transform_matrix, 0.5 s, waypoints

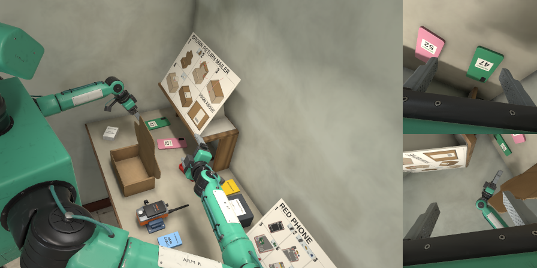R 600 -6 314, 41 89 -21, -46 0 -89, 99. L 647 461 117, 41 -24 -88, 10 97 -22, 96. Camera 46 -576 1106, 54 52 -67, 77 -63 13
right matrix: 0.792 -0.456 0.406 0.600 -0.459 -0.005 0.889 -0.006 -0.403 -0.890 -0.213 0.314; gripper: 0.099
left matrix: -0.906 0.098 0.411 0.647 -0.003 0.972 -0.237 0.461 -0.423 -0.216 -0.880 0.117; gripper: 0.096

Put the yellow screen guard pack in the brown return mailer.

right matrix: 0.065 -0.676 0.734 0.708 -0.654 0.526 0.543 -0.039 -0.754 -0.515 -0.408 0.238
left matrix: -0.935 0.170 0.310 0.716 0.158 0.985 -0.065 0.473 -0.317 -0.012 -0.949 0.072
